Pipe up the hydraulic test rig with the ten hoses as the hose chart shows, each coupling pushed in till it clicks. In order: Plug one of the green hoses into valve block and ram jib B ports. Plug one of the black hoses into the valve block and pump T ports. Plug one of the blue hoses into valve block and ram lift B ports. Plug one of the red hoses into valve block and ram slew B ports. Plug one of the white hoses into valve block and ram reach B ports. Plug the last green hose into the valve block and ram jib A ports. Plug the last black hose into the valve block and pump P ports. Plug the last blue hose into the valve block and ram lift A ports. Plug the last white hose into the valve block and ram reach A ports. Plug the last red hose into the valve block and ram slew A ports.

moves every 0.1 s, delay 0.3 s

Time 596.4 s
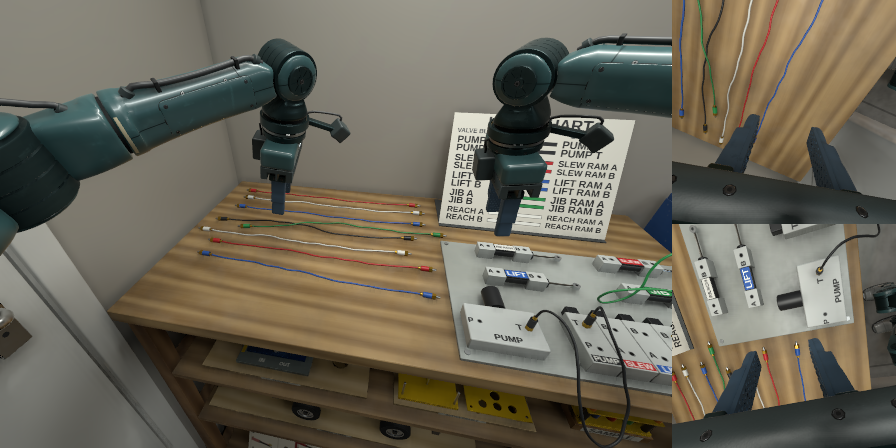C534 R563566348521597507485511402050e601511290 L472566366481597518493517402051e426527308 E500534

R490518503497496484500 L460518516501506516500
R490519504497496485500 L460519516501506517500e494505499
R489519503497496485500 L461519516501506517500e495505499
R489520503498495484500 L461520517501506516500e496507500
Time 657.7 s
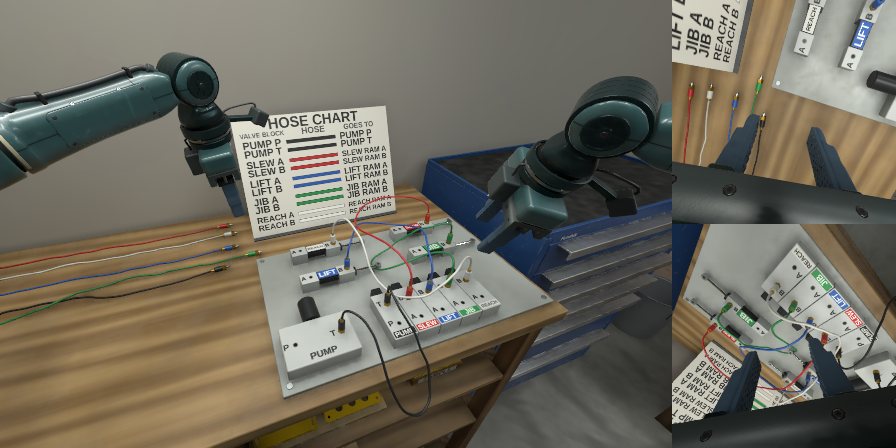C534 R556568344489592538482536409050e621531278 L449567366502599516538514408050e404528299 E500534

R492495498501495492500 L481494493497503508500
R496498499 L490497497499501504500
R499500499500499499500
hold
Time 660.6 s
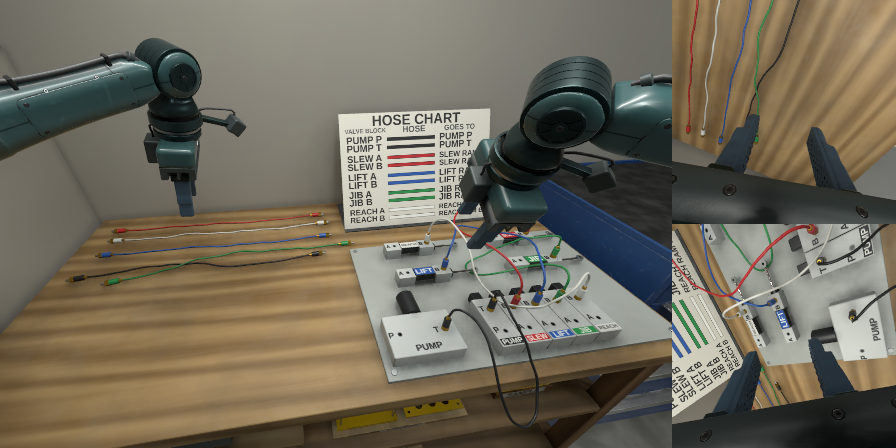C534 R550564342500591541500541409050e615527284 L431566362477597507528514405050e401525297 E500534

L459519500494501516500e500504501
L459519499494501516500
L460519499494501516500
L460522499493501516500
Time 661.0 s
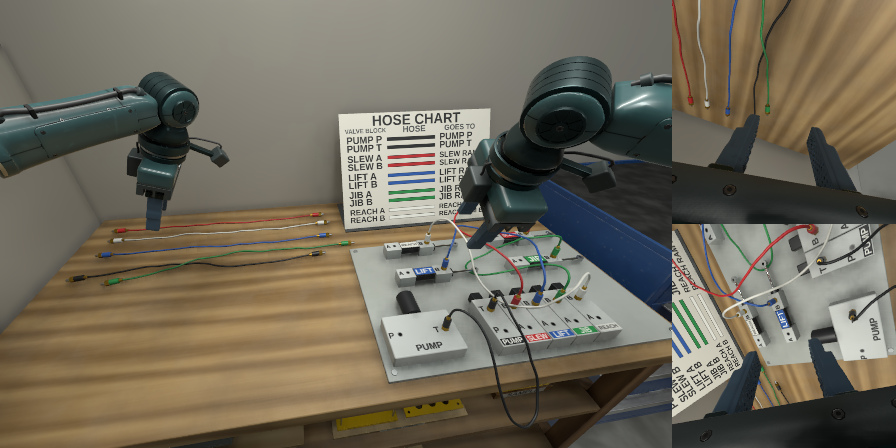C534 R550564342500591541500541409050e615527284 L413574361455589498524510403050e401528297 E500534

L460524500493502516500
L461526500494502515500
L464530500494501514500
L469533500495501513500e509520508
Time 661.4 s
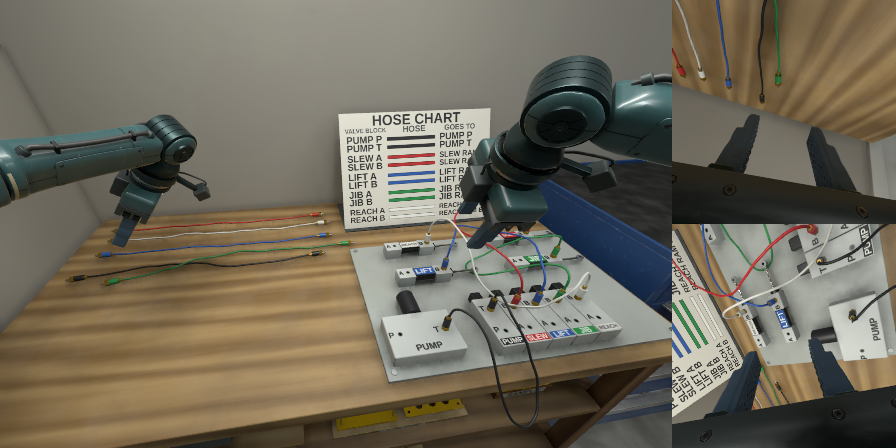C534 R550564342500591541500541409050e615527284 L397582361437577491521506402050e401531298 E500534

L480530500497501509500
L490524500499501504500
L496514500
L499504500500500501500
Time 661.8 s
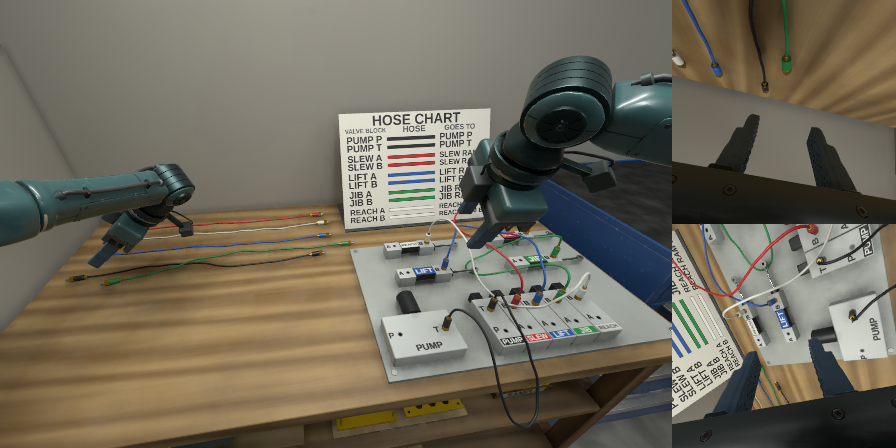C534 R550565342500591541501541409050e615527284 L380597361421559485518500402050e404542301 E500534

hold
L501500500
hold
hold
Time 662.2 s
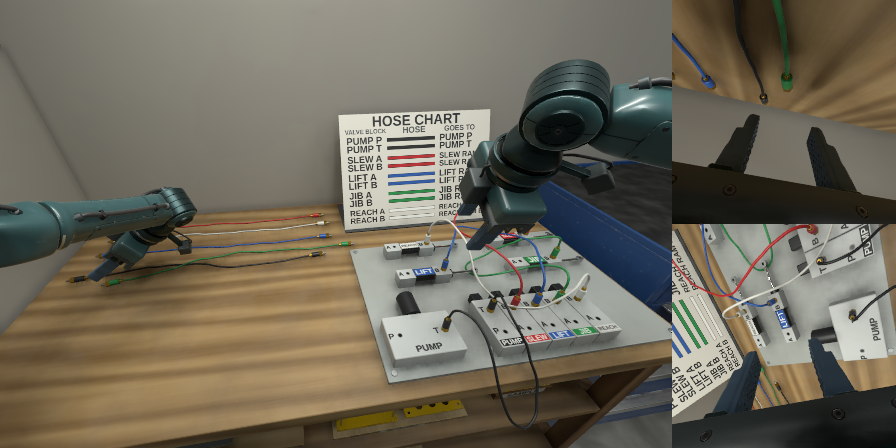C534 R550565342500591541500541409050e615527284 L378602361419557485518500402050e405544301 E500534

hold
L501500500
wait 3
L499510503500500499475
L498519505
L498523505
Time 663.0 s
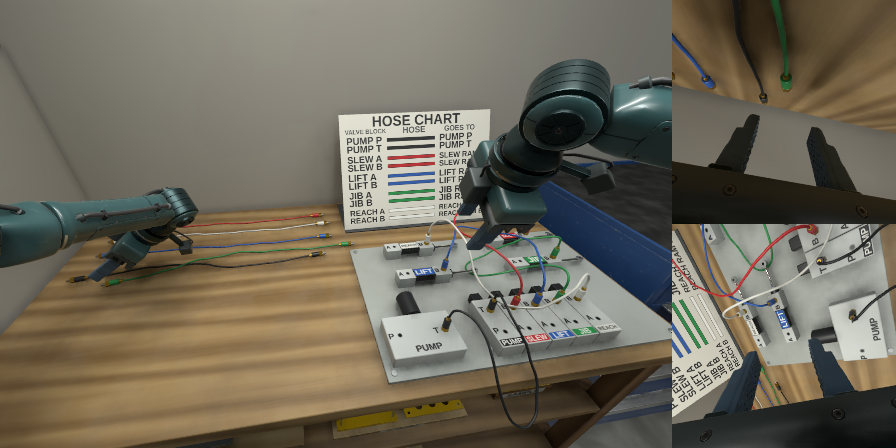C534 R550565342500591541500541409050e615527284 L379602361419557485518500402050e405544301 E500534

L499522503
L500518501
L500513501
L500507500
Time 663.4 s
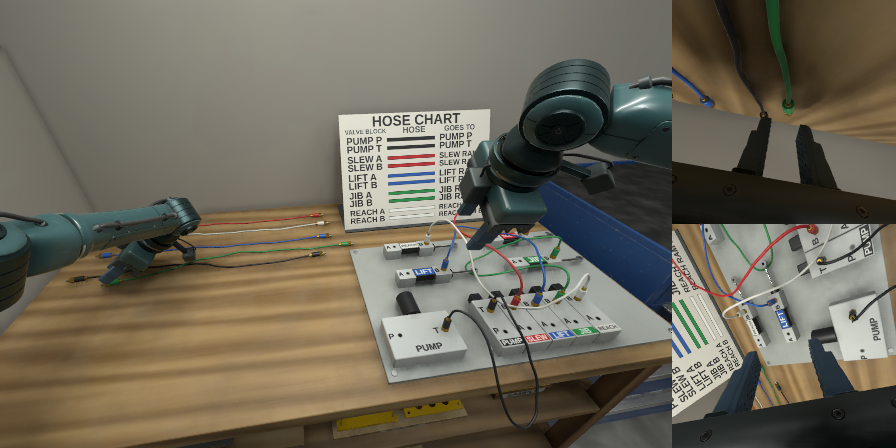C534 R550565342500591541500541409050e615527284 L378612363420558485518500402025e409551303 E500534

hold
hold
L500502500
L500501500500500499475
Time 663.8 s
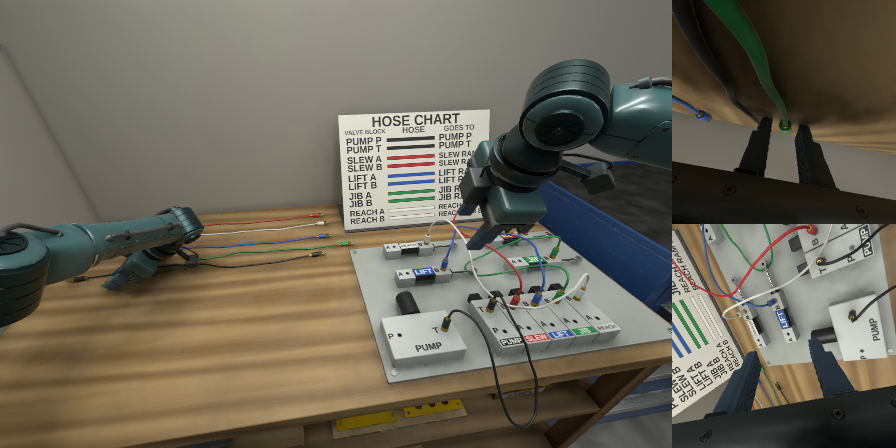C534 R550565342500591541500541409050e615527284 L378614363419557485518500402025e410553303 E500534

hold
hold
hold
hold
hold
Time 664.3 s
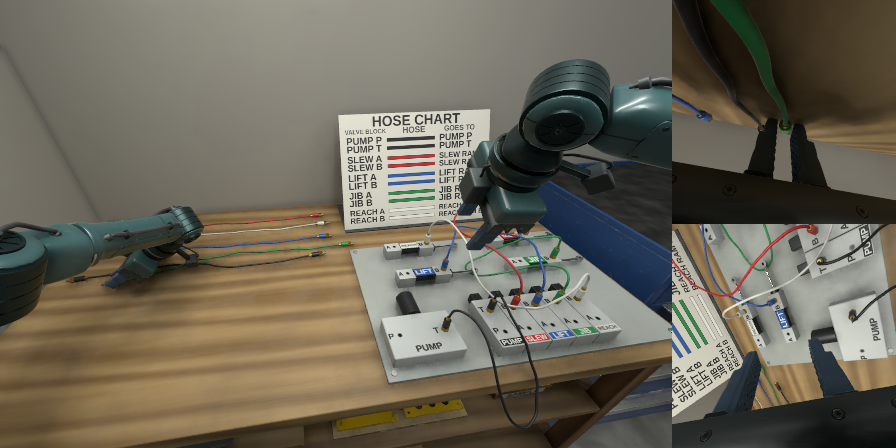C534 R550565342500591541500541409050e615527284 L378614363420558485518500402012e410553303 E500534

L501499500
R499500502500500498500 L506489501500501499500
R499500503499500496500 L513477502502502497500
R500500505498499494500 L523468502504503492500e484470494
R500500506498499492500 L532466501506504487500e482469492
R499500506498499492500 L535469501507505485500e481473488
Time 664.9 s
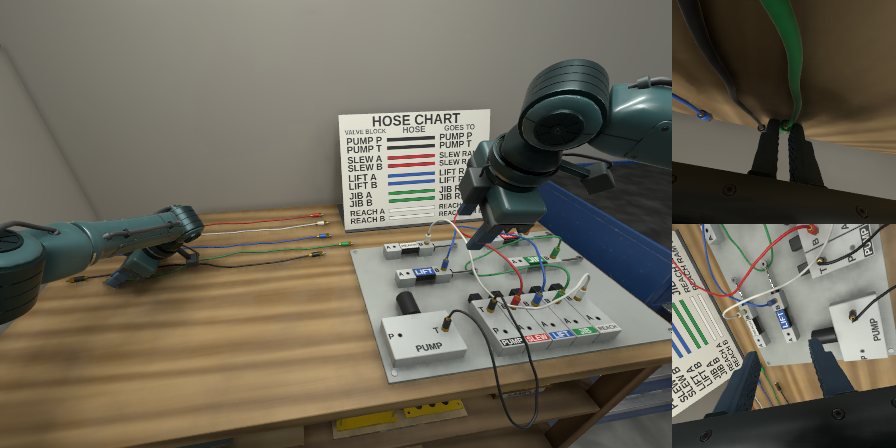C534 R550565343502591541501541409050e614526285 L380611363420559487517501401012e408549302 E500534

R498499506498499492500 L535473501508506484500e483478489
R499500506498500492500 L534478500508506484500
R499500507499500492500 L534479500508505484500
R499500506499499492500 L533481500507506484500
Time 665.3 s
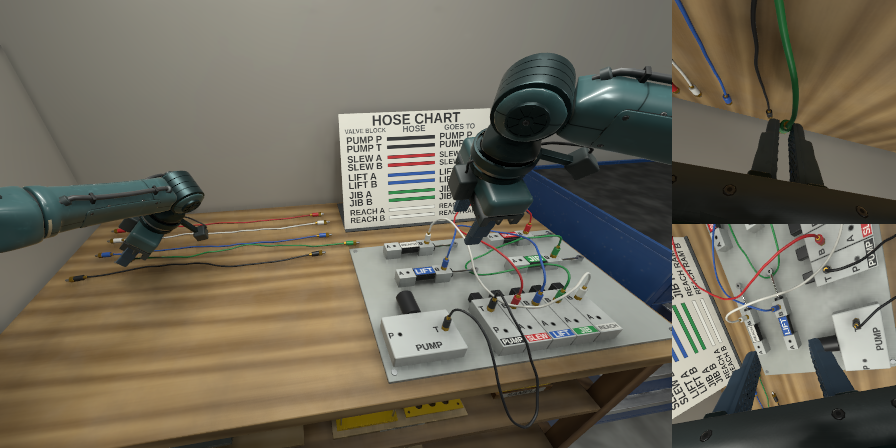C534 R550564345510592538506538408050e610524289 L392598364430572497511507401012e402538299 E500534

R499500506498499492500 L533482501508506484500
R499500507498499492500 L532483500508506484500
R499500507498499492500 L532483500508506484500
R499500506498499492500 L532483500508506484500
